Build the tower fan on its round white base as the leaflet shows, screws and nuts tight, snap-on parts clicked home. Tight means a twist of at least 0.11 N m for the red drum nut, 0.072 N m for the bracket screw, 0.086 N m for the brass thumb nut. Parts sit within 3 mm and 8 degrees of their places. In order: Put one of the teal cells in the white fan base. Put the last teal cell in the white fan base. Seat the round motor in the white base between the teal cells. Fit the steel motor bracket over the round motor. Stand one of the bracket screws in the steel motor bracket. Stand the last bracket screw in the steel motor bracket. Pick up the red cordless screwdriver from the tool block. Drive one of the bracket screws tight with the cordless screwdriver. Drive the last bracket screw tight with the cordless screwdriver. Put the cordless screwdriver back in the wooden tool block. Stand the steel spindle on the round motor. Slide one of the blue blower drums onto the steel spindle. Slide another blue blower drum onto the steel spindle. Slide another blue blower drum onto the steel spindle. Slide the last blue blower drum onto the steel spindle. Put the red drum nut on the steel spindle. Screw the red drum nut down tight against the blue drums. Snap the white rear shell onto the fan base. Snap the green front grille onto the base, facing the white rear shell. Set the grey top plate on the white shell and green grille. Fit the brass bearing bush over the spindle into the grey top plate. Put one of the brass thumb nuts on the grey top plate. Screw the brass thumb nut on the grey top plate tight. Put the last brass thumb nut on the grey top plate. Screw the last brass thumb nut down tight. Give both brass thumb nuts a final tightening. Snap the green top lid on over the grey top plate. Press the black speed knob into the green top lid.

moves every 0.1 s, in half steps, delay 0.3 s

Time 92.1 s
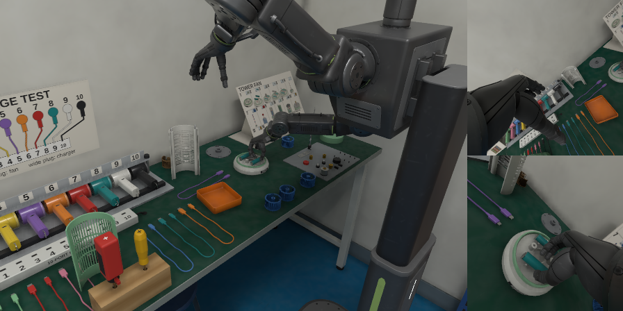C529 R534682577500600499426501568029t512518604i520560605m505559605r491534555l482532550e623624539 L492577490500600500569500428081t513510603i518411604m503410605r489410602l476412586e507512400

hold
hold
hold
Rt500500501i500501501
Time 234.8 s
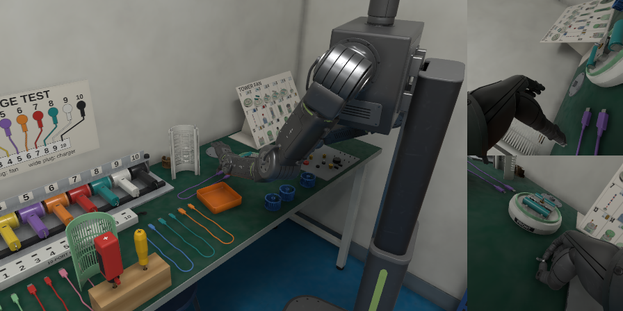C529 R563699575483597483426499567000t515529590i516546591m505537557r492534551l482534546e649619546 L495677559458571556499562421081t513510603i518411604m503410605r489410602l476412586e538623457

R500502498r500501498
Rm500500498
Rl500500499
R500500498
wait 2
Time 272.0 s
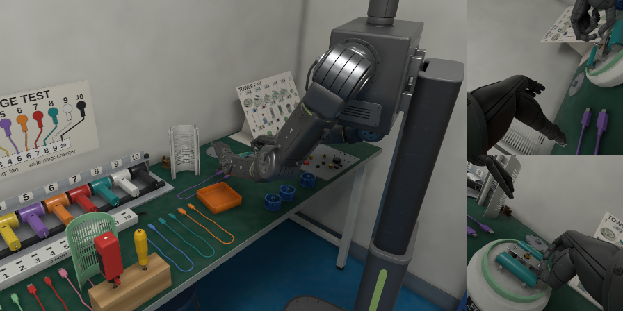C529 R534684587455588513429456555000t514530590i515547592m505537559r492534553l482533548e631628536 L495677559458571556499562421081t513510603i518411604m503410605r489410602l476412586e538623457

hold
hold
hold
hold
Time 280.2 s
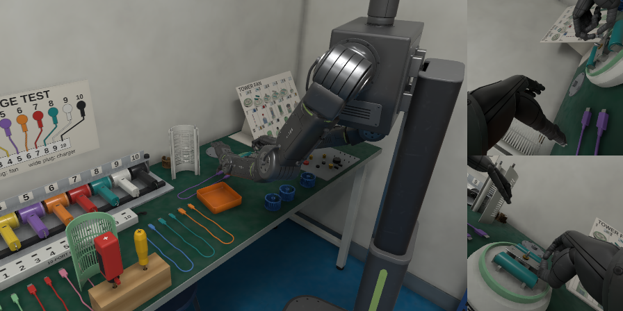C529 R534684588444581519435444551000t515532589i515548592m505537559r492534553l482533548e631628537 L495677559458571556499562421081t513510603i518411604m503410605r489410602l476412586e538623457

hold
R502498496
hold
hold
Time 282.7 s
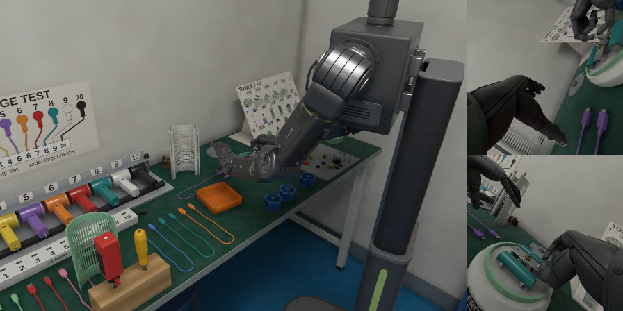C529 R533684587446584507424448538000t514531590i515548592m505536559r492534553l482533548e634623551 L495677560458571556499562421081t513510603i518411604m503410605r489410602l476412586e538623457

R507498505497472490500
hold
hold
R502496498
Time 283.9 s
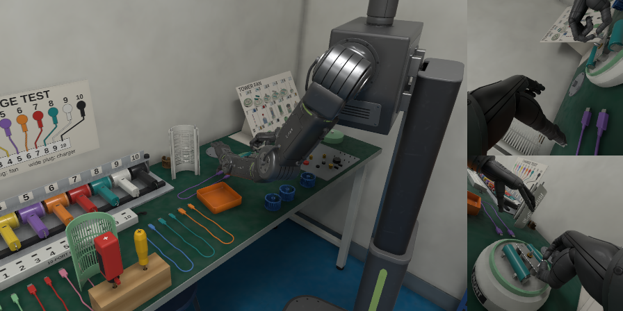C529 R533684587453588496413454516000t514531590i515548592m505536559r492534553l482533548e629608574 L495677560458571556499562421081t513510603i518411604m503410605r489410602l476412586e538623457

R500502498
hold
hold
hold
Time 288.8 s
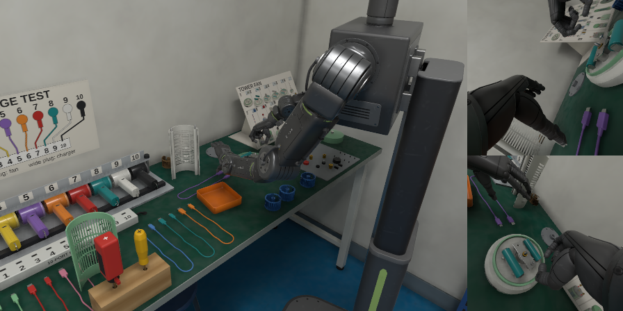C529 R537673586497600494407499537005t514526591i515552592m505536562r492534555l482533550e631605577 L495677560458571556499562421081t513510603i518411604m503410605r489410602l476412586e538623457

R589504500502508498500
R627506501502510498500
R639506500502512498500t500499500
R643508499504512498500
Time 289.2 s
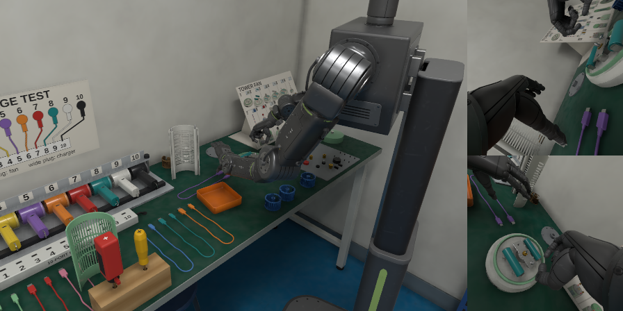C529 R538673587498600494407500537006t514526591i515553592m505536562r492534555l482533550e632605577 L495677560458571556499562421081t513510603i518411604m503410605r489410602l476412586e538623457

R641508499504512498500
R641508499504510498500
R641508500502510498500
R641508500502510496500
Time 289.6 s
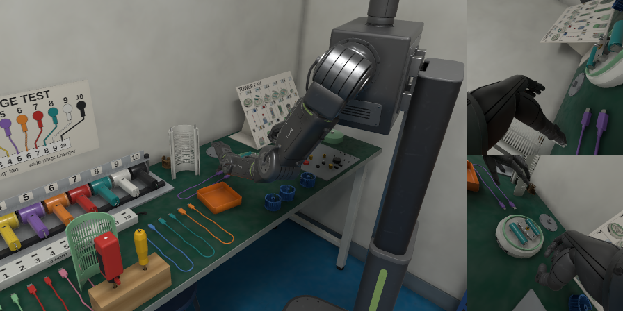C529 R559674587498600496410500543007t514525591i515554592m505536562r492534555l482533550e648596576 L495677560458571556499562421081t513510603i518411604m503410605r489410602l476412586e538623457

R643508501502512496500
R643508501504512496500
R639512500504512496500
R611532501504510496500
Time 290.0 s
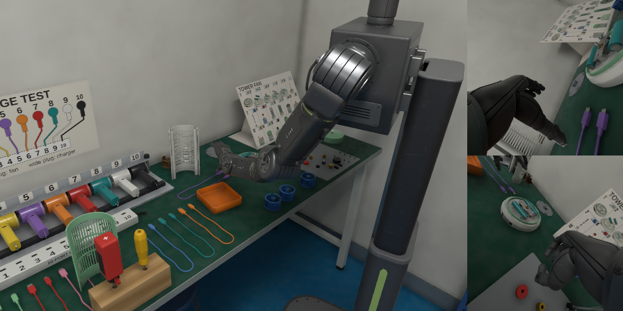C529 R582676588498600497413500549008t514525591i515554592m505536562r492534555l482533550e662586573 L495677560458571556499562421081t513510603i518411604m503410605r489410602l476412586e538623457

R579548499
R542544499
hold
hold
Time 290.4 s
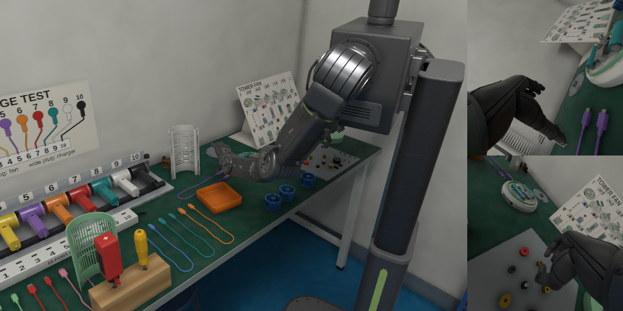C529 R603678588500600499416500554008t514525591i515554592m505536562r492534555l482533550e674581564 L495677559458571556499562421081t513510603i518411604m503410605r489410602l476412586e538623457

hold
hold
hold
R502522498
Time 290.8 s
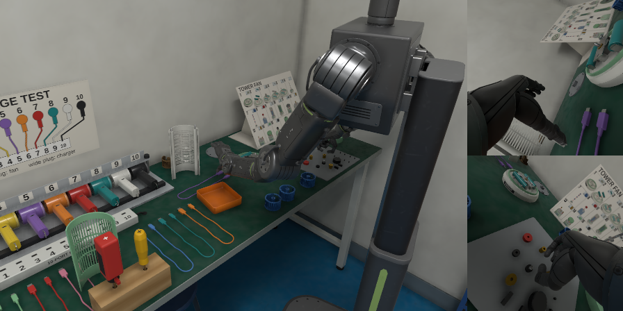C529 R609684588500600500417500555008t514525591i515554592m505536562r492534555l482533550e675584560 L495677560458571556499562421081t513510603i518411604m503410605r489410602l476412586e538623457

R502546498
R502558498
R500554496
R500536496
hold
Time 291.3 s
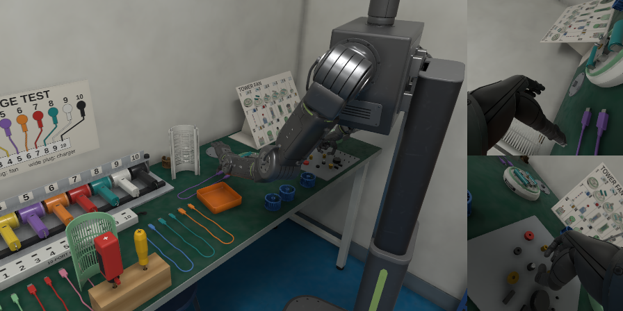C529 R609687588500600500417500555008t514525591i515554592m505536562r492534555l482533550e674587559 L495677559458571556499562421081t513510603i518411604m503410605r489410602l476412586e538623457

hold
hold
hold
Rt500502500i500497500
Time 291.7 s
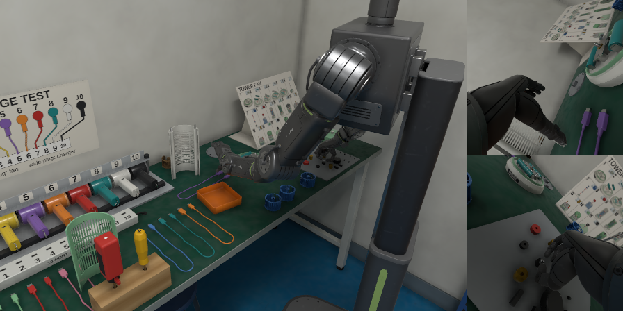C529 R609694588500600500417500555008t514525591i515554592m505536562r492534555l482533550e672593557 L495677560458571556499562421081t513510603i518411604m503410605r489410602l476412586e538623457

Rt500505500i500495500
Ri500495500
Ri501494500
Rt500502500i501494500
Rt500502500i501494500
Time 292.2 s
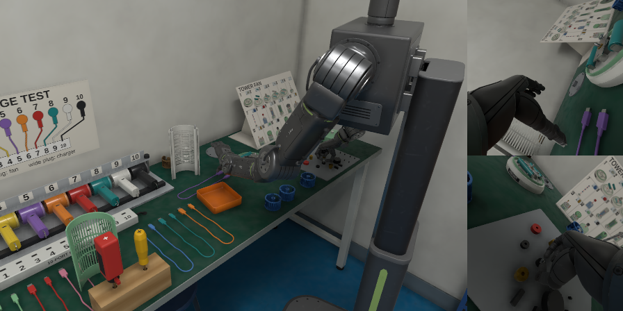C529 R609694588500600500417500555003t514528591i515551592m505536562r492534555l482533550e672593557 L495677560458571556499562421081t513510603i518411604m503410605r489410602l476412586e538623457

Rt500500498i500498498
Rm500500499r500500498l501500499
Ri500500498m500500498l501500498
Rt501503499i501498499r500500498
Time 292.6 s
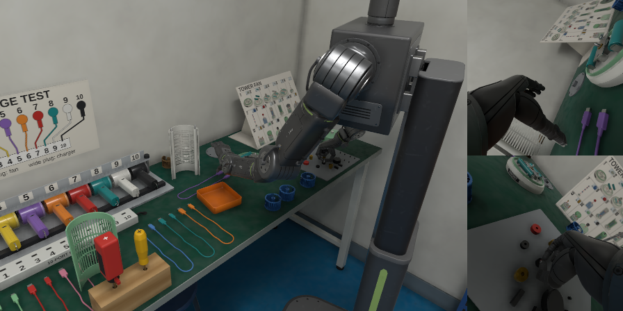C529 R609694588500600500417500555000t514529591i516546593m505536562r492534555l482533550e672593557 L495677559458571556499562421081t513510603i518411604m503410605r489410602l476412586e538623457

Ri500498500m500500498r500501498
hold
Rl500501499
hold
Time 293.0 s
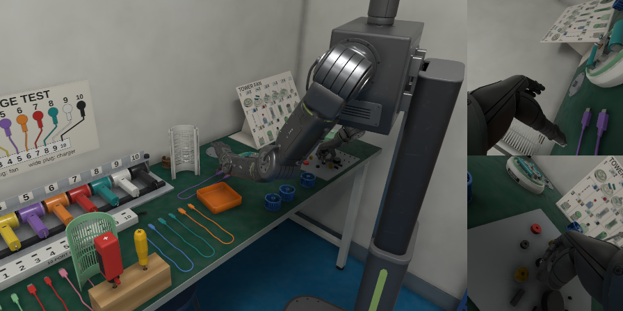C529 R609694588500600500417500555000t514529590i516546591m505536560r492534554l482533548e672593557 L495677560458571556499562421081t513510603i518411604m503410605r489410602l476412586e538623457

hold
hold
hold
hold
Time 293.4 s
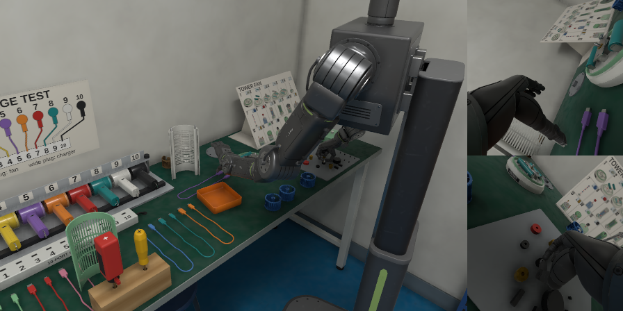C529 R609694588500600500417500555000t515529590i516546592m505536559r492535552l482534547e672593557 L495677559458571556499562421081t513510603i518411604m503410605r489410602l476412586e538623457

R500494498
R500488498
R498476498
R494462497
R480440496502502502500
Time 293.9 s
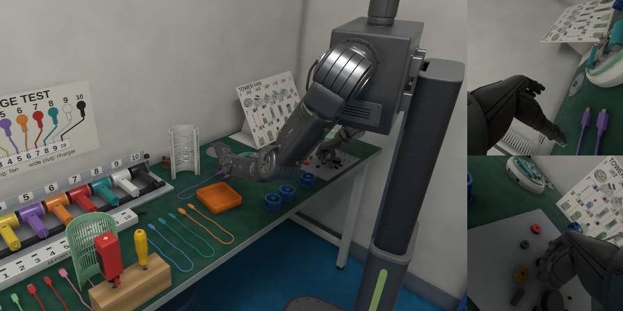C529 R609694588500600500417500555000t515529590i516546592m505536559r492535552l482534547e672593557 L495677560458571556499562421081t513510603i518411604m503410605r489410602l476412586e538623457

R463424492
R435426484
R410442479500502500500
R386462473500504500500e455524541
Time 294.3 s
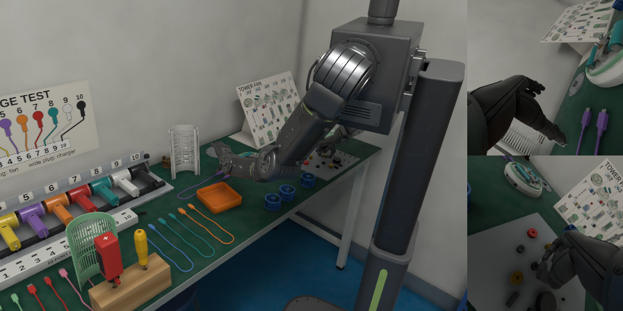C529 R608689588500600500417500556000t515529590i516546592m505536559r492535552l482534547e674589558 L495677560458571556499562421081t513510603i518411604m503410605r489410602l476412586e538623457

R371478471500504500500e440552531
R363486468500504500500
R359488467500504500500
R359490465500506502500
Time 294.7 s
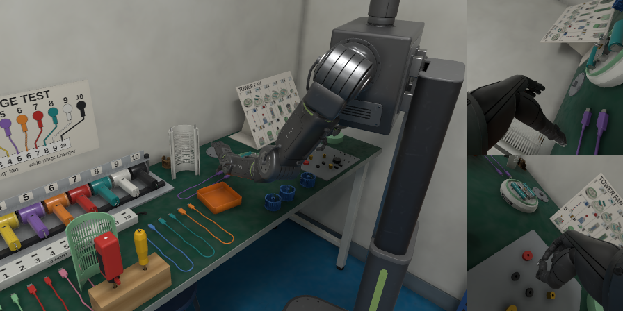C529 R595679586500600501418500557000t515530590i516546592m505536559r492535552l482534547e671587563 L495677559458571556499562421081t513510603i518411604m503410605r489410602l476412586e538623457

R357490465500506502500
R357490465
R355488465500504502500
R355488465500504500500i501498499
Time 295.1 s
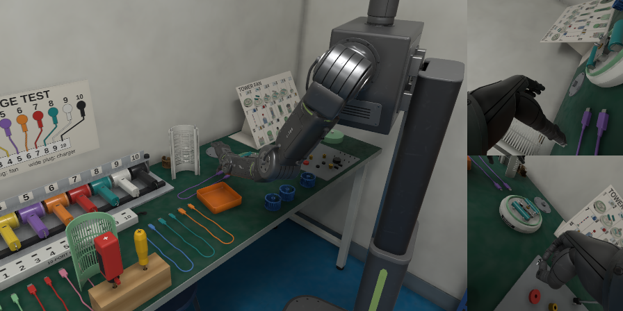C529 R573678581500600501420500560000t515530590i516546592m505536559r492535552l482534547e659601564 L495677560458571556499562421081t513510603i518411604m503410605r489410602l476412586e538623457

R357490467500506500500i500498499
R384494476t499503501i500498500m500500503r500499503l500499503
R427496485
Rt499504501
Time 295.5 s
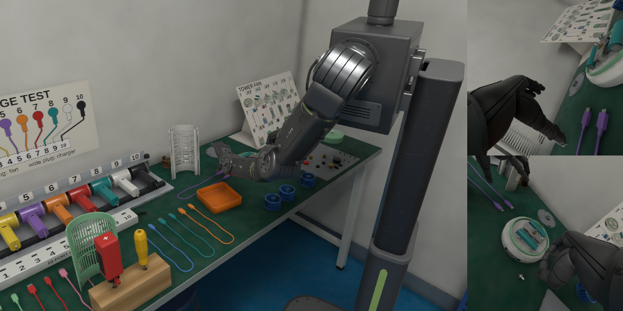C529 R549677576500600501422500562000t515532589i516544591m505536559r492535552l482534547e641615560 L495677560458571556499562421081t513510603i518411604m503410605r489410602l476412586e538623457

Rt501500500i500499500
Rt501501499i501497499m500500499r500500499l500500499
hold
R510502499500502500500i500498499
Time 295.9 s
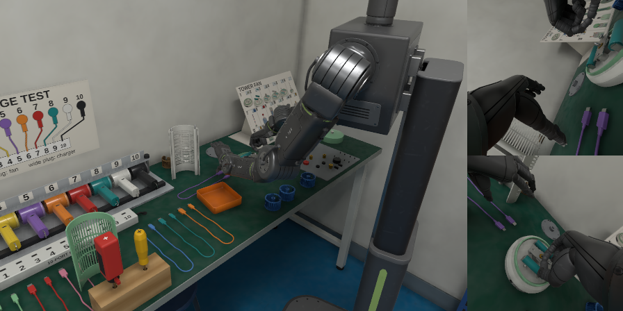C529 R534676573500600501423500564000t514534591i516544592m505536562r492534555l482533550e628621557 L495677559458571556499562421081t513510603i518411604m503410605r489410602l476412586e538623457

R542514499500512500500t500499499i500502499
R578528501500522500500t500496500i499507500m500500501r500500501l500500501
R602536502500528500500t500494500i499509500m500500502
R606540504500528500500
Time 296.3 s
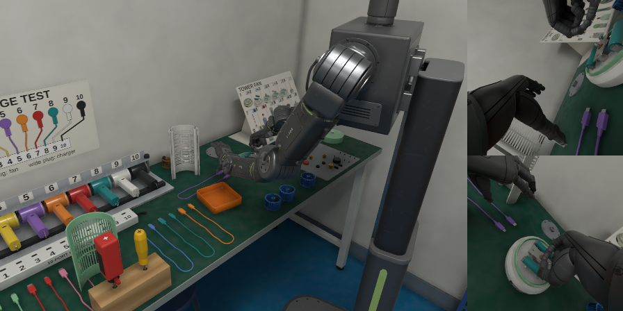C529 R534676573500600500423500564000t515533590i516543592m505536561r492534554l482533549e628621557 L495677560458571556499562421081t513510603i518411604m503410605r489410602l476412586e538623457

R590546507500524500500r500500501
R564552507500518500500
R535558508
R517556508
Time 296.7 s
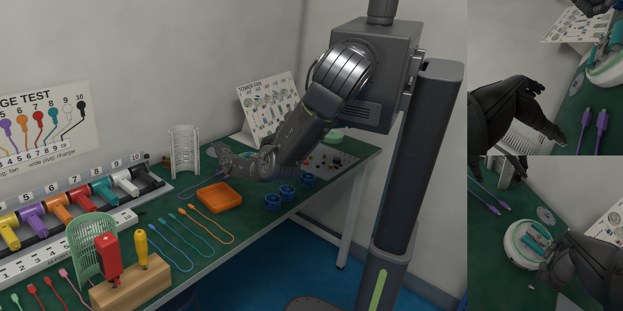C529 R548681574500600500432500573003t515528590i515551591m505536562r492534555l482533550e638620553 L495677559458571556499562421081t513510603i518411604m503410605r489410602l476412586e538623457

R507540505
hold
hold
R500500498
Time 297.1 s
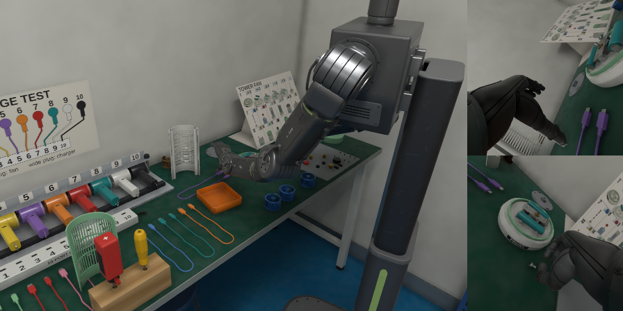C529 R556689575500600500438500578005t515527590i515552592m505536563r492534556l482533550e642621549 L495677559458571556499562421081t513510603i518411604m503410605r489410602l476412586e538623457

hold
hold
R500502498
R500506498
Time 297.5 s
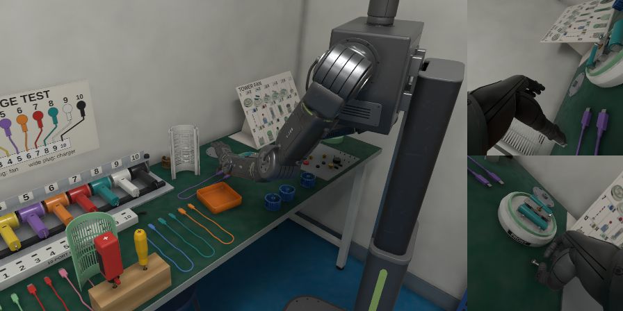C529 R556693576500600500438500578005t515527590i515552592m505536563r492534556l482533550e641621549 L495677560458571556499562421081t513510603i518411604m503410605r489410602l476412586e538623457

R498510498
R498512498
R498512498502500498500
R498512498
R498512498
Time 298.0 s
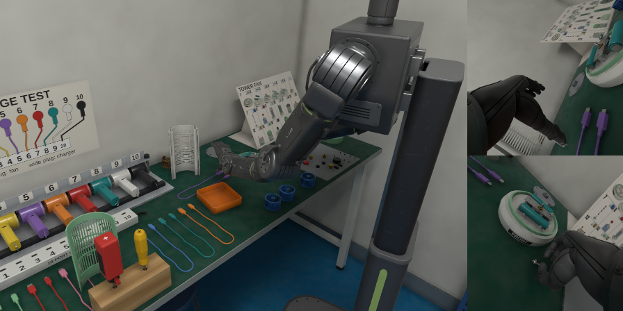C529 R556694576500600500438500578005t515527590i515552592m505536563r492534556l482533550e641622548 L495677560458571556499562421081t513510603i518411604m503410605r489410602l476412586e538623457

R500512498
R500510498
R502508498
R500506498
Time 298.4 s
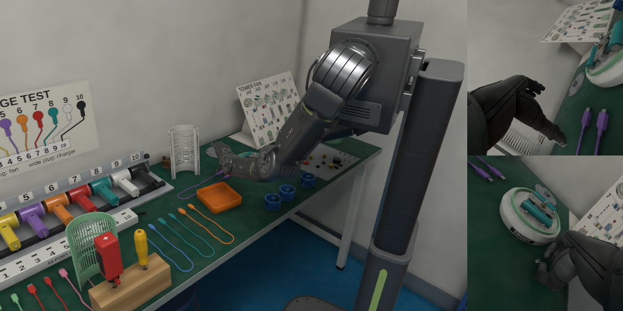C529 R556697576501600500438500578005t515527590i515552592m505536563r492534556l482533550e639623547 L495677560458571556499562421081t513510603i518411604m503410605r489410602l476412586e538623457

hold
hold
hold
Rt500502500i500499500
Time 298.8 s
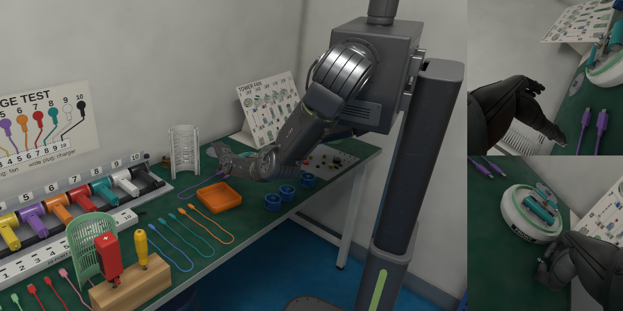C529 R556698576501600501438500578005t515527590i515552592m505536563r492534556l482533550e639623547 L495677560458571556499562421081t513510603i518411604m503410605r489410602l476412586e538623457

Rt500506500i500495500
hold
Ri501495500
Rt500502500i501495500
Rt500502500i501495500
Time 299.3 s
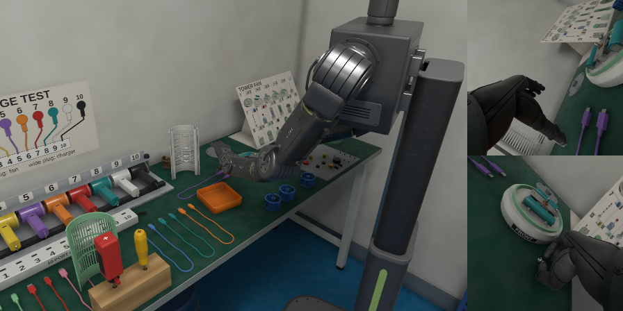C529 R556698576501600501438500578003t515528590i515552592m505536563r492534556l482533550e638623547 L495677560458571556499562421081t513510603i518411604m503410605r489410602l476412586e538623457

Rt500498500i500499500
Rt500501498i500498498m500500499r500500499l501500499
Rm500500497r500500498l501500498
Rt500503499i500497499r500500497
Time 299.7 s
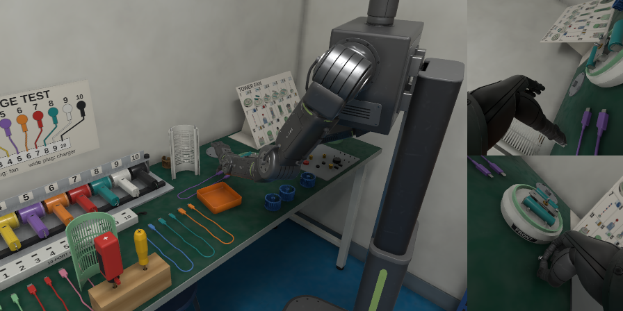C529 R556698576501600501438500578000t515533591i516545592m505536563r492534556l482533550e638623547 L495677560458571556499562421081t513510603i518411604m503410605r489410602l476412586e538623457

Rm500500497l500500498
Rm500500497r500500498
Rr500500498l500501498
Ri501497498
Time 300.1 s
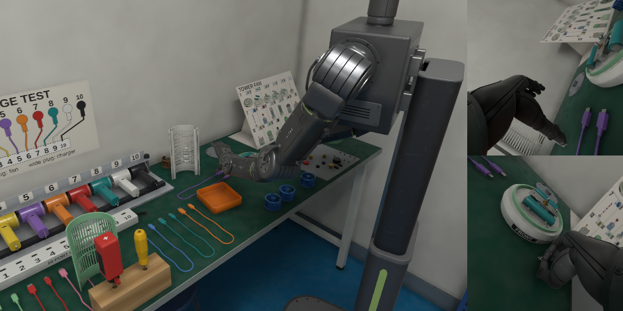C529 R556698576501600501438500578000t515532590i516545591m506536560r492534554l483533548e638623547 L495677560458571556499562421081t513510603i518411604m503410605r489410602l476412586e538623457

hold
Rm500501499r500501499
hold
hold
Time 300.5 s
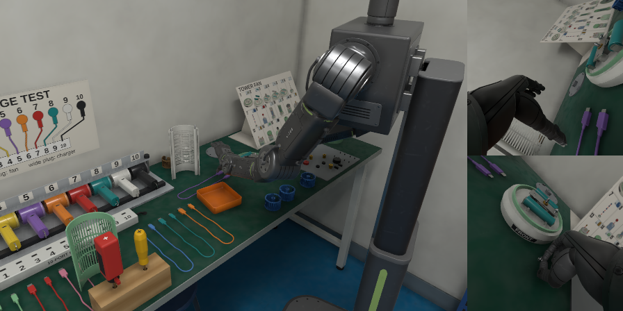C529 R556698576501600501438500578000t514532590i516545592m506536557r492534551l482534546e638623547 L495677559458571556499562421081t513510603i518411604m503410605r489410602l476412586e538623457

R500494498e501496508
R502492498500498500500
R513490506500486500500
R527492513500470500500
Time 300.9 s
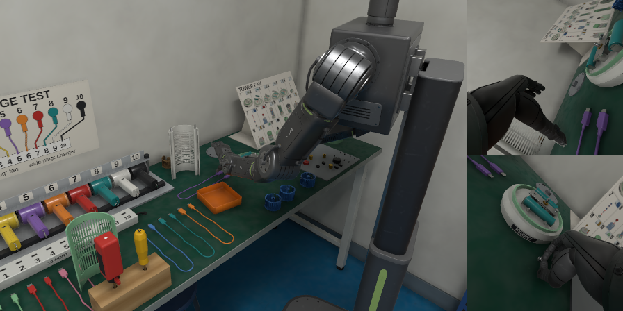C529 R556698576501600501438500578000t514532590i516544592m506537556r492534551l482534546e638623547 L495677560458571556499562421081t513510603i518411604m503410605r489410602l476412586e538623457

R538494521500454502500
R545496525500446502500
R545498525500444500500
R542500523500448500500
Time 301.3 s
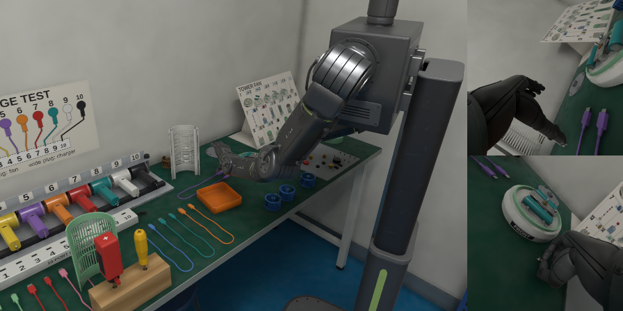C529 R558697578501600501431500572000t514532590i516544592m506537556r492534551l482534546e641621550 L495677559458571556499562421081t513510603i518411604m503410605r489410602l476412586e538623457

R530502516500464500500
R517504508
R508504503
hold
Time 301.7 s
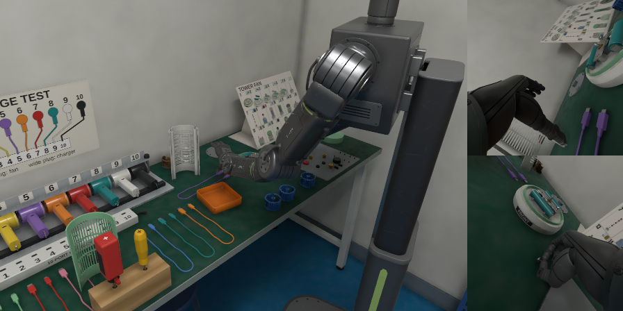C529 R565697582500600501412500548000t514532590i516544592m506537556r492534551l482534546e646612562 L495677560458571556499562421081t513510603i518411604m503410605r489410602l476412586e538623457

hold
hold
Rt501502499i500498499
Rt500501500i500499500
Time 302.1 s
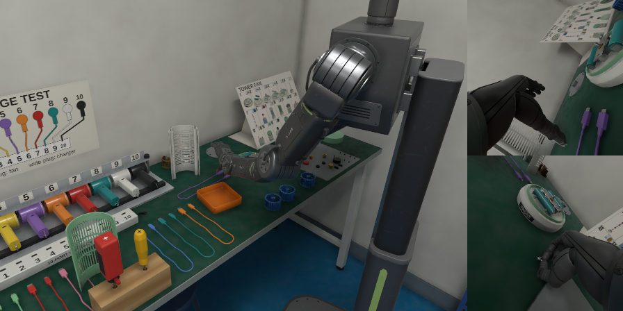C529 R566698583500600501410500544000t514532590i516544592m506537556r492534551l482534546e647609565 L495677559458571556499562421081t513510603i518411604m503410605r489410602l476412586e538623457

Rt500499500i500501500
Rt500498500i500502500
Rt500497500i500503500
Rt500494500i499507500m500500502r500500502l500500501
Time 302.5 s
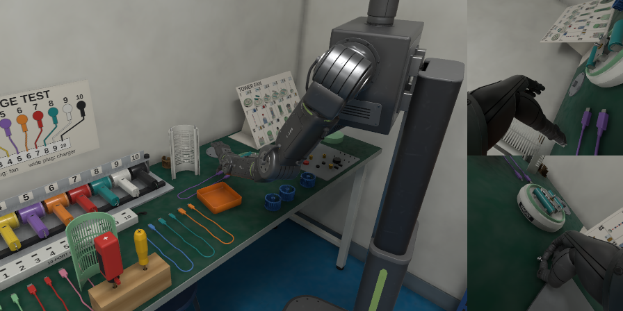C529 R566698583500600501410500544000t514532591i516544592m506537556r492534551l482534546e646609565 L495677560458571556499562421081t513510603i518411604m503410605r489410602l476412586e538623457

Rt500496500m500499504r500499502
Rm500499504r500499503l500500501
Rm500500503l500500501
Rm500500502l500500501
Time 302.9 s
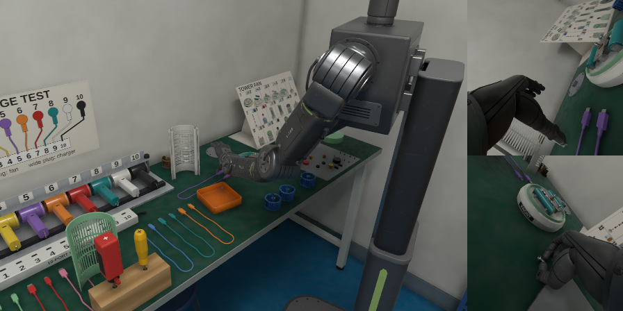C529 R566698583500600501410500544001t514529590i516548592m506537557r492534551l482534546e646609565 L495677560458571556499562421081t513510603i518411604m503410605r489410602l476412586e538623457

Rr499500502l500499503
R500492498
R500486496502500498500
R499482492513500493500
R495480487523500489500
R494478483532500486500
